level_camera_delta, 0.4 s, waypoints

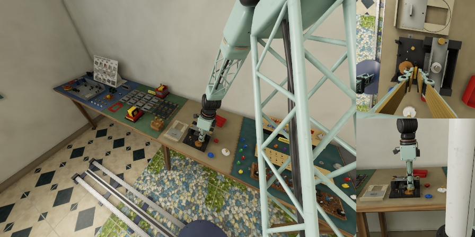R 177 733 509, 0 100 0, 48 0 88, 15. Camera 782, 0 72 69, 100 0 0

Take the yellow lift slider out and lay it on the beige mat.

R499500500501500500485
